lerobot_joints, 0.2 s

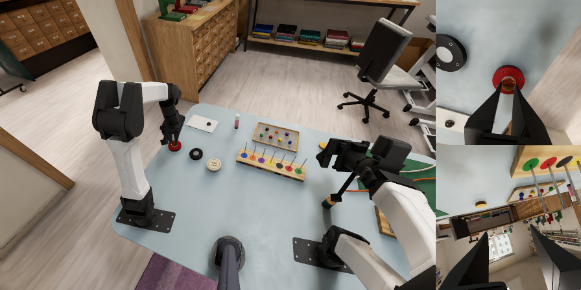R joints -13 -39 149 11 68 -7, 349 -305 122, 86 19 -48, -16 98 10, 75. L joints -2 21 99 57 90 0, 384 310 34, 5 0 -100, -2 100 0, 23. Camera -85 15 640, 62 12 -77, 19 -98 0
{"right_j1.pos": -13.0, "right_j2.pos": -38.5, "right_j3.pos": 149.2, "right_j4.pos": 10.7, "right_j5.pos": 67.8, "right_j6.pos": -6.6, "right_grip.pos": 100, "left_j1.pos": -1.8, "left_j2.pos": 20.9, "left_j3.pos": 99.4, "left_j4.pos": 56.9, "left_j5.pos": 89.7, "left_j6.pos": -0.5, "left_grip.pos": 31}

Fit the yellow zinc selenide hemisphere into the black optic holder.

{"right_j1.pos": -13.0, "right_j2.pos": -38.5, "right_j3.pos": 149.2, "right_j4.pos": 10.7, "right_j5.pos": 67.8, "right_j6.pos": -6.6, "right_grip.pos": 100, "left_j1.pos": 0.7, "left_j2.pos": 19.9, "left_j3.pos": 96.7, "left_j4.pos": 60.6, "left_j5.pos": 89.8, "left_j6.pos": -0.9, "left_grip.pos": 29}
